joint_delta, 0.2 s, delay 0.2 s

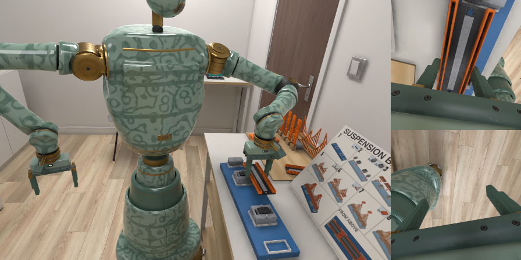R joints -6 101 -58 137 41 -47 85, 152 -398 790, 0 0 -100, 0 -100 0, 110. L joints 68 55 -77 114 104 -105 75, 419 255 874, -2 1 -100, -27 -96 0, 58. Torso joints 327. Base. Camera 965 -249 1376, -81 38 -44, 40 92 5

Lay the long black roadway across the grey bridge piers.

R500500500499500501500500 L500432492446480503516498 B500500500
